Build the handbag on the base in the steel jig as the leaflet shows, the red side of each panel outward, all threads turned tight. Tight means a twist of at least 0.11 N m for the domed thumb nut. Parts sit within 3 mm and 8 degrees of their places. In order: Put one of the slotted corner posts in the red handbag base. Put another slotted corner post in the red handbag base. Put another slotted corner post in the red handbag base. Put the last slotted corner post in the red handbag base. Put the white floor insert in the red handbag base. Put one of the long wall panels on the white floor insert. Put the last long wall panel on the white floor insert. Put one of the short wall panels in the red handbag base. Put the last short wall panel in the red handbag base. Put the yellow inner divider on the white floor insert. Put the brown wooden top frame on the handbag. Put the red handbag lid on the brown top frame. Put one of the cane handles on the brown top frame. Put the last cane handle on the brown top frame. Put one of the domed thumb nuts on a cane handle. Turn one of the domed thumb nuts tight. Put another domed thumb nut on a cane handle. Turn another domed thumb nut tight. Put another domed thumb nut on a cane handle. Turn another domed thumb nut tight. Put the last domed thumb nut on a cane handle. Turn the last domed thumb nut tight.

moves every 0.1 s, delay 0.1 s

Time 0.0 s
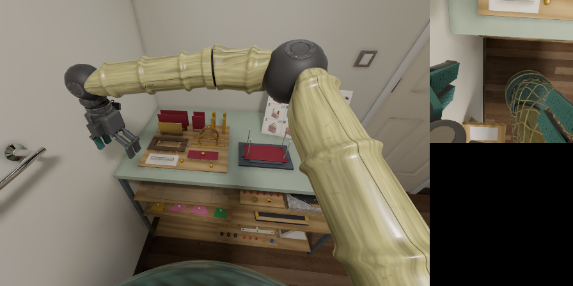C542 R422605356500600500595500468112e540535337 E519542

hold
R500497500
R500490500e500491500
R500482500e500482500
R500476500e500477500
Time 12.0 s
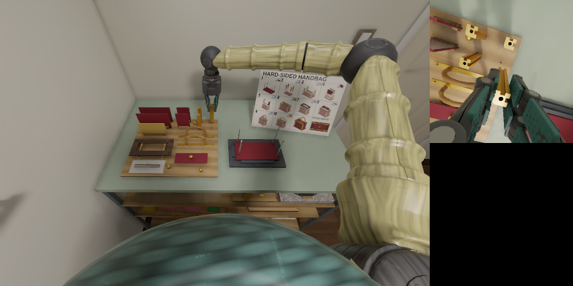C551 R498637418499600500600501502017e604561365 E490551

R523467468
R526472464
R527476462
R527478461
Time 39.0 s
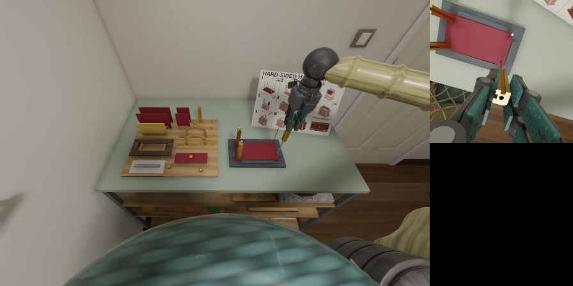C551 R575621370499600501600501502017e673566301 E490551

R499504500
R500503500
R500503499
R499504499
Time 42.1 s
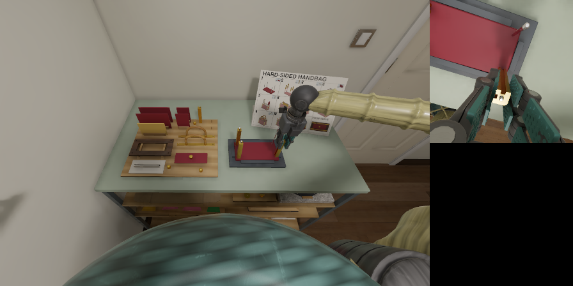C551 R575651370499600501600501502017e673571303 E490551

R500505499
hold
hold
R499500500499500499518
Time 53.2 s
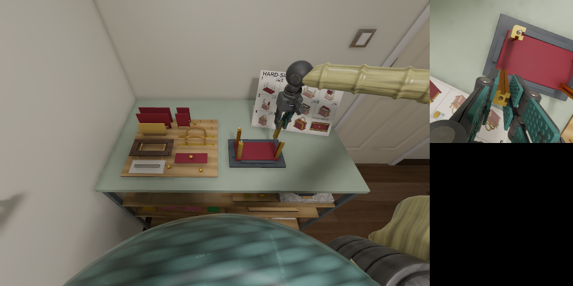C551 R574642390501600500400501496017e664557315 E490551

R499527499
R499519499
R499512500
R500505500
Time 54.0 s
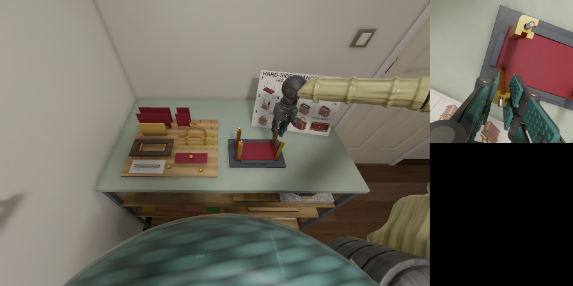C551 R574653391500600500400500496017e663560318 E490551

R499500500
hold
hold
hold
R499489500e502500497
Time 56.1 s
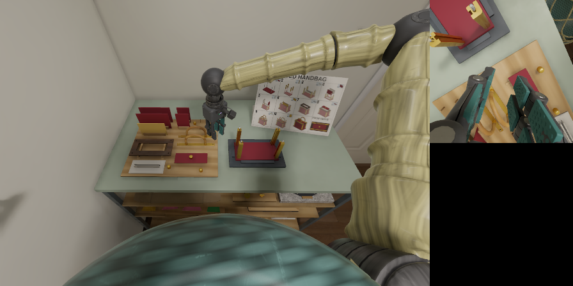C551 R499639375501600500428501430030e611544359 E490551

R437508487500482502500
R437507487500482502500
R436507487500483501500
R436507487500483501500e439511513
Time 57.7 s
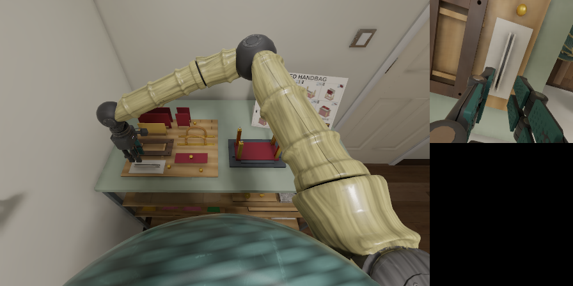C551 R417658358500600499501499400030e530561372 E490551

R500504500
R500502499
hold
hold
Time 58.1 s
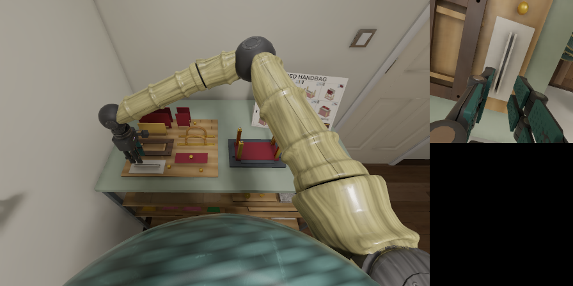C551 R417660358499600499501500400030e529562372 E490551

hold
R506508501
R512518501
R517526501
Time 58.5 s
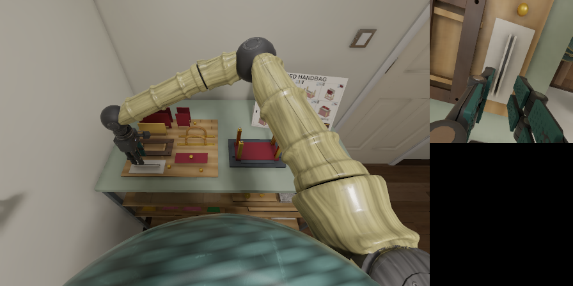C551 R419663358499600500501500400030e530563372 E490551

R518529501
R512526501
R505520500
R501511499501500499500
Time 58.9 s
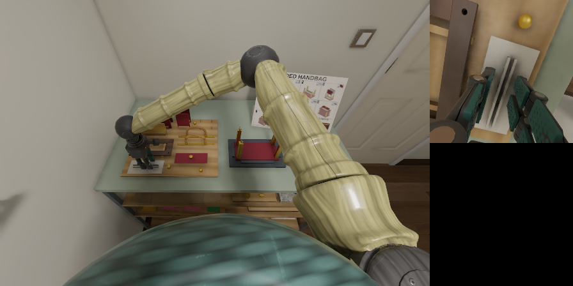C551 R425674359499600499501499400030e534568373 E490551

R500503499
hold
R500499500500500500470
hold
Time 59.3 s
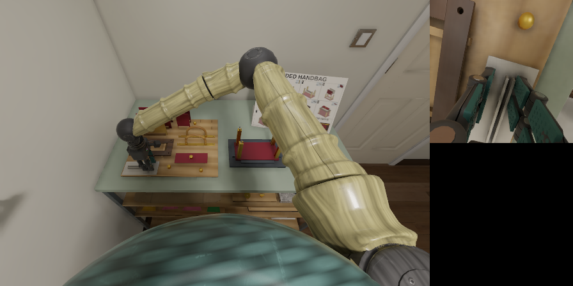C551 R425676359500600500501500400030e533569373 E490551

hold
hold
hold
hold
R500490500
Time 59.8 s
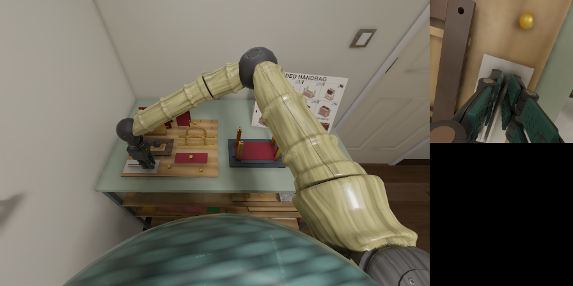C551 R425676359500600500501500400012e533569373 E490551

R502477500
R509462501
R519454503
R536459506e541475501
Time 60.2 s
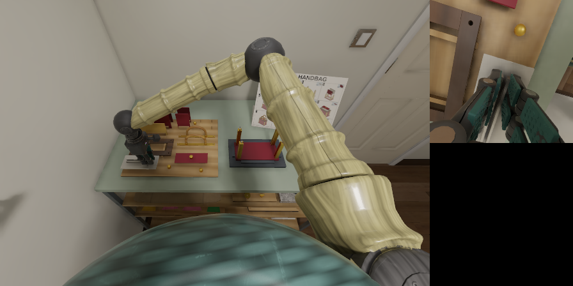C551 R428664359500600501501501400012e537563373 E490551

R550469509e554481501
R558478510e560484499
R560483510499500499500e560486496
R561485510e561487492
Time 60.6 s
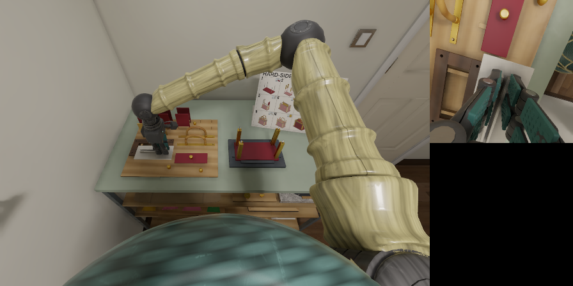C551 R449651363499600501501501400012e558553373 E490551

R561485510e561489489
R562486510e561491486
R562486510e560493483
R561485510500499498500e560493480
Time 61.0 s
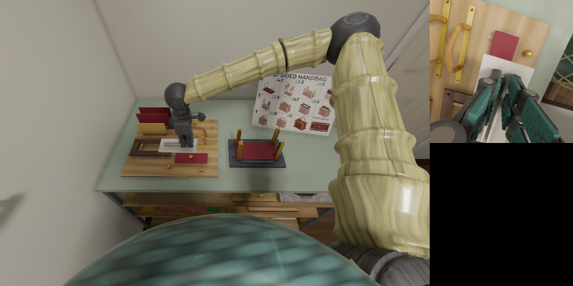C551 R476645367500600501501501400012e586548369 E490551

R561485509e559494476
R562486509e560496472
R562486510e557499470
R561485510e556499467
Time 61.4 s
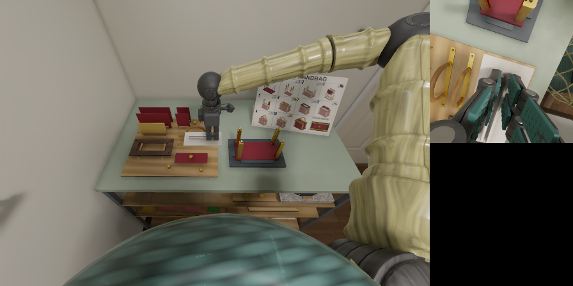C551 R503638371500600501502501400012e613546358 E490551

R561486510e553500464
R561486510499500498500e550504463
R559486510e547507463
R557488509e542508463
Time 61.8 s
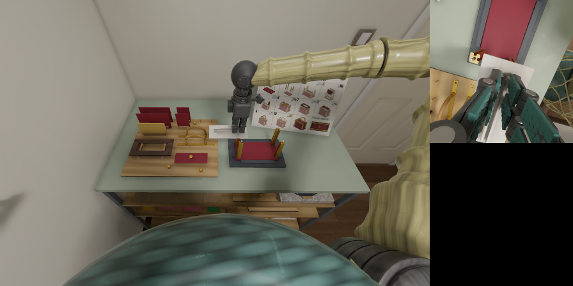C551 R529632376501600501502501400012e637547343 E490551

R553491508e537510465
R545501506
R536513505
R523520504
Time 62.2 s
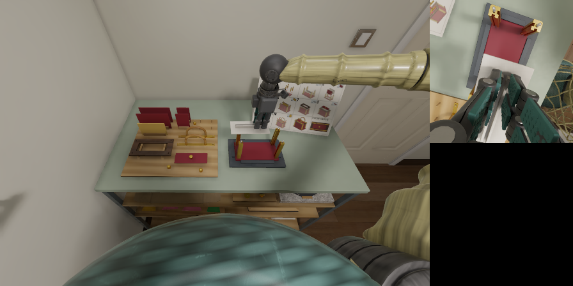C551 R550630379501600500502500400012e654551328 E490551

R512521503
R505518501501500499500
R502513500
R500509499
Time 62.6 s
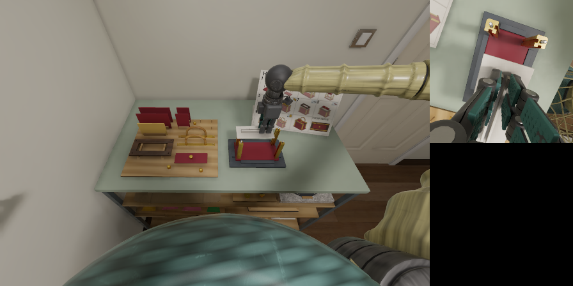C551 R555639380502600501502501400012e657555324 E490551

R500507499
R500505499
R499503500
R499501500
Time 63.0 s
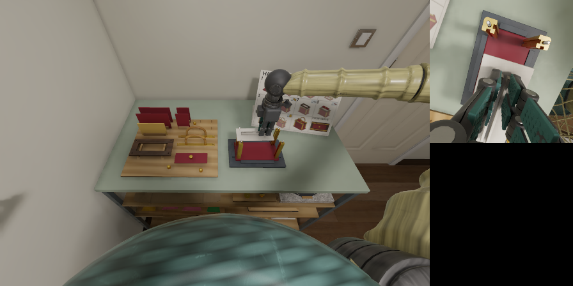C551 R555642380502600501502501400012e657556325 E490551

hold
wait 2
R500501499
R500502499
R499503500
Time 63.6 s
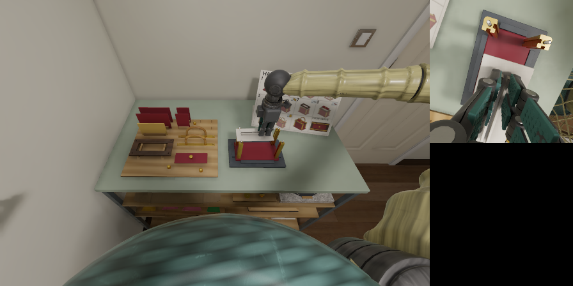C551 R555642380502600501502501400012e657557325 E490551

R499503500
R500503500
R500502500500500499500
R499502500
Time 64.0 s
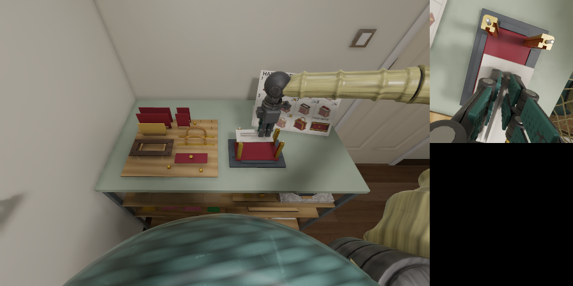C551 R555644380502600501502501400012e657557325 E490551

R497502500
R498503499500500500500
R500500500
R500499500500500499500
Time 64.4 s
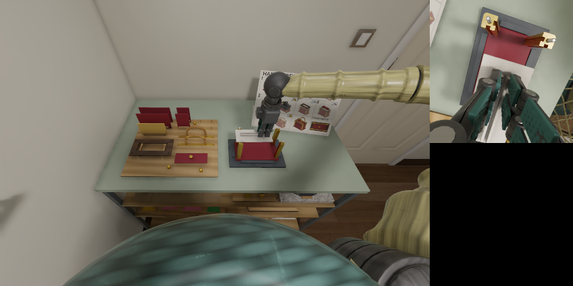C551 R555644380501600501502501400013e657557325 E490551

hold
R498499500500500499500
hold
hold
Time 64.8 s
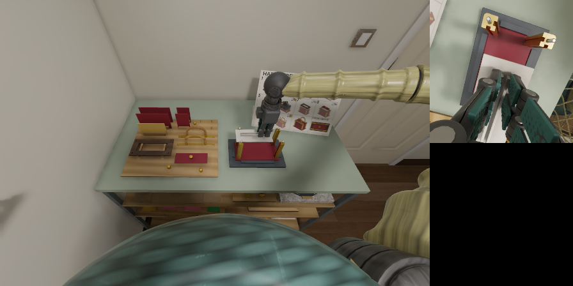C551 R555644380502600501502501400012e657557326 E490551

hold
R499494499500500499500
R499489499
hold
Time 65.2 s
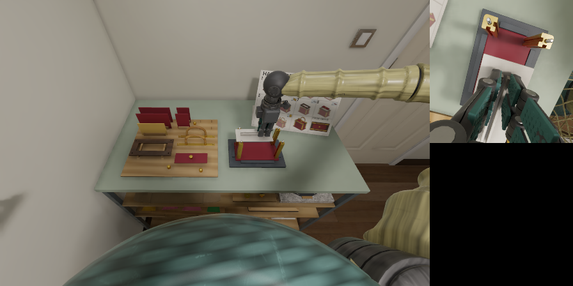C551 R555642380503600501502501400012e656556326 E490551

R501499500
R501501500
hold
hold
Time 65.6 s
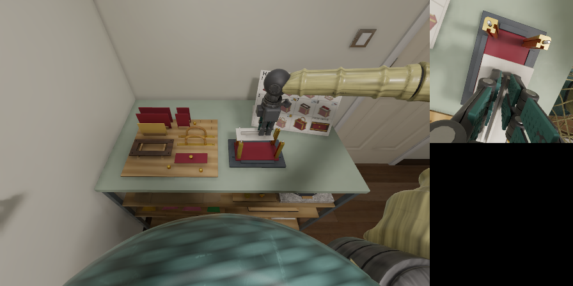C551 R555642380503600501502501400012e656556325 E490551

R499500499
R499502499
R500503500
R500503500500500499500
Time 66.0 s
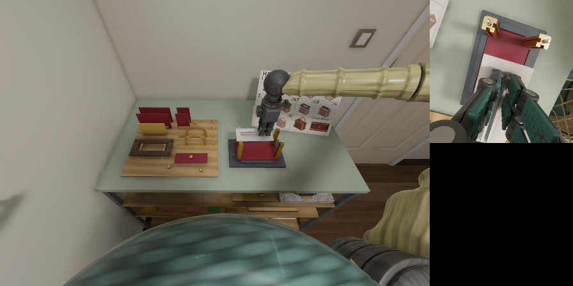C551 R555642380503600501502501400012e656556326 E490551

R499503499
R499503499
R499503500
R499502500
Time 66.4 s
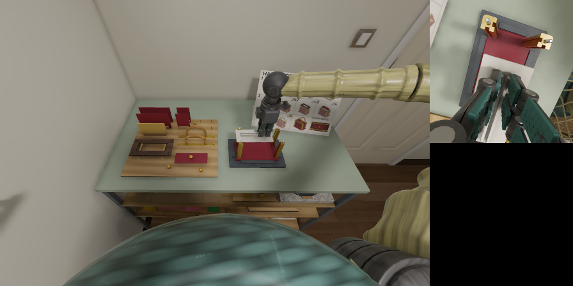C551 R555644380504600501502501400012e656556326 E490551

R498502500
R498503500500500501500
R499505500500500502500
R501505499
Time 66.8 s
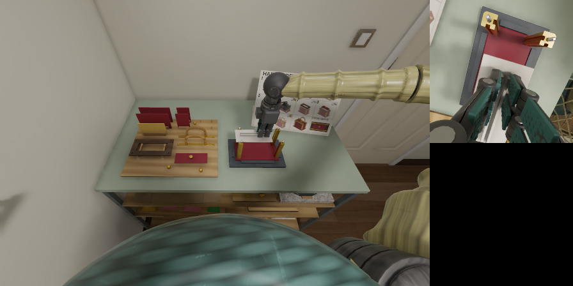C551 R555644380501600501502501400013e656557326 E490551

R500499500
hold
R498498500
hold
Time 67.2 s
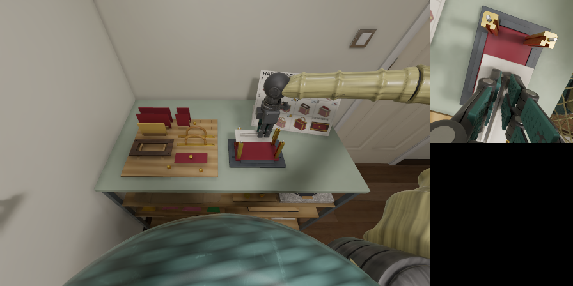C551 R555645380501600501502501400012e657557325 E490551

hold
hold
R499493500
R499488499
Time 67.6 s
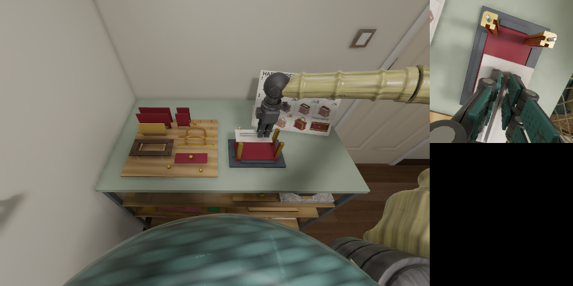C551 R554644380501600501502501400012e656557326 E490551

R500491499
R501499500
hold
hold
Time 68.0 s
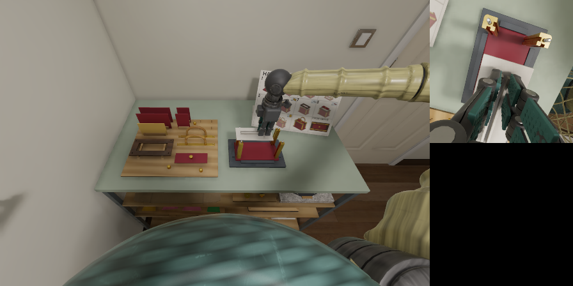C551 R555642380501600501502501400012e657556325 E490551

R500499499
hold
hold
hold
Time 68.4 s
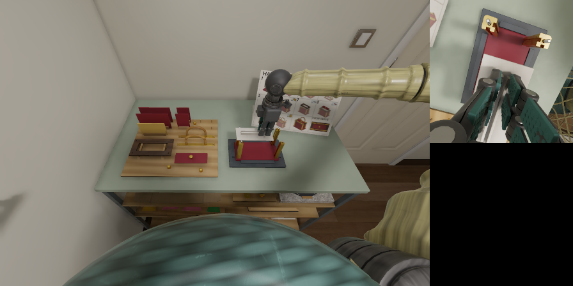C551 R555642380501600501502501400012e657556325 E490551

R499500500500500499500
R499501500
R499501500500500498500
R500502500
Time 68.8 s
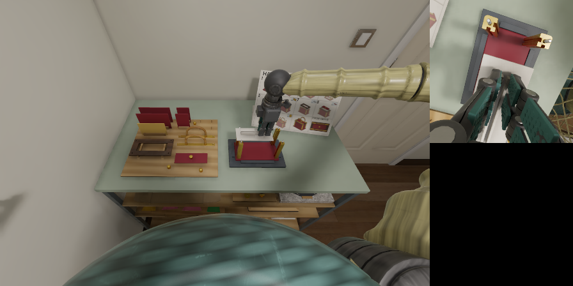C551 R555642380502600501502501400012e657556325 E490551

R500502500501500498500
R500503500
R499503500500500499500
R499504500
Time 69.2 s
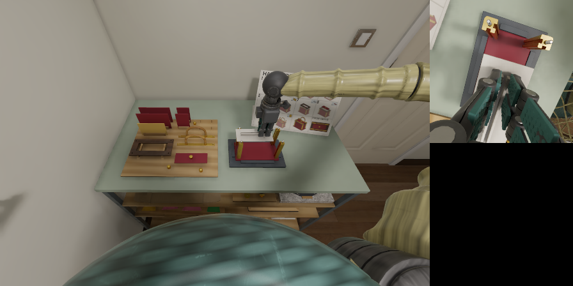C551 R555643380505600501502501400012e656555326 E490551

R499503500
R498502500
R498502500500500500500
R499504500500500501500
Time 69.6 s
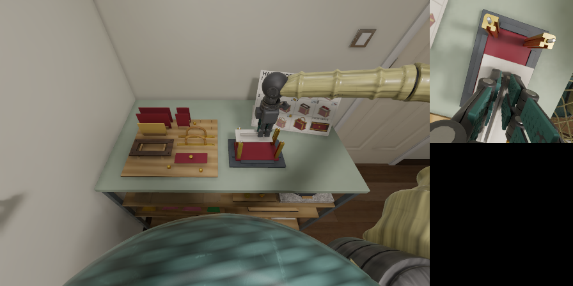C551 R554644381504600501502501400012e655556327 E490551

R500505499500500502500
R499499500500500500500
R499497500
hold
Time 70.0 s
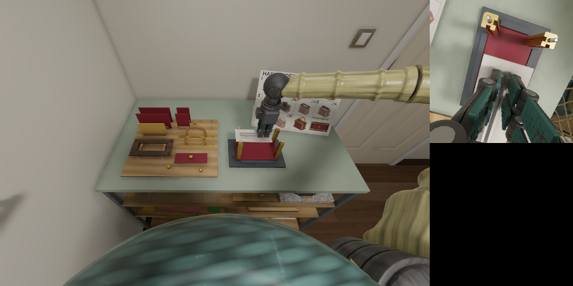C551 R554645381502600501502501400013e656557326 E490551

hold
hold
hold
R499493500
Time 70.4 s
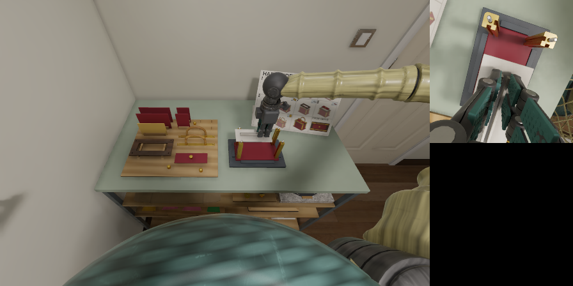C551 R554645381502600501502501400012e656556326 E490551

R499488499
R500491499
R501499499
hold
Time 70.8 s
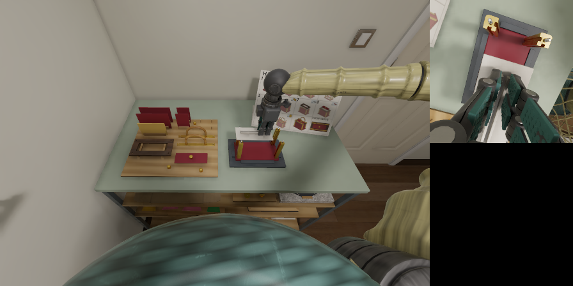C551 R555641381502600501502501400012e656555326 E490551

hold
R500499499
hold
hold
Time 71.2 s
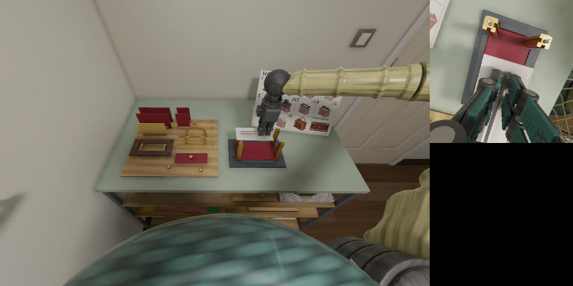C551 R555642380502600501502501400012e656555325 E490551

hold
R499500500
R499500499500500499500
R499501499
R499501499500500498500
